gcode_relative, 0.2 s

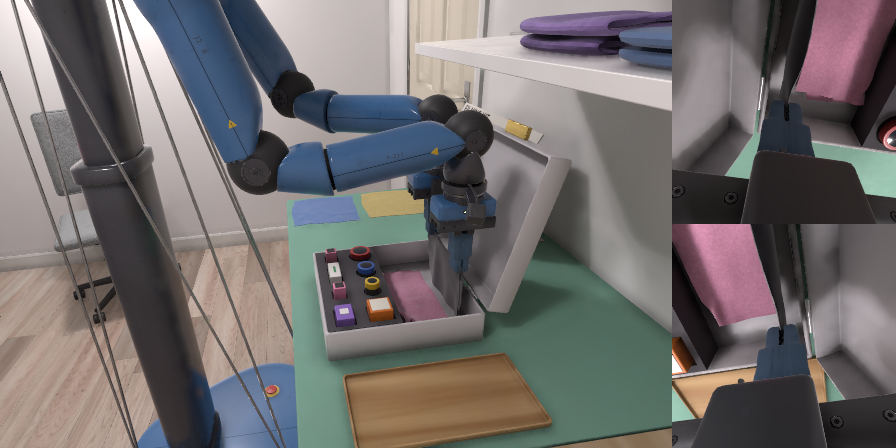R 494 -245 121, 0 0 -100, 100 0 0, 2. L 495 -103 123, 0 0 -100, -100 0 0, 2. Base. Camera 228 -870 517, 8 90 -43, 99 -12 -6

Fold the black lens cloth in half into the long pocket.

T1 G91 G1 X-2.9 Y-0.1 Z-4.3 A0.0 B0.0 C0.0 S0.5
T2 G91 G1 X-3.9 Y0.2 Z-4.2 A0.0 B0.0 C0.0 S0.0
